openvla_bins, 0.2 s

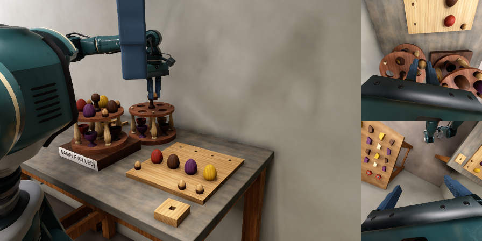R -47 -67 303, 1 94 33, -13 -33 94, 110. L -101 -97 1117, 1 95 32, -77 21 -60, 20. Base. Camera 492, -1 -94 -33

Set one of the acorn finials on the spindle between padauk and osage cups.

128 128 128 128 128 128 255 121 106 158 129 121 126 23 128 128 128
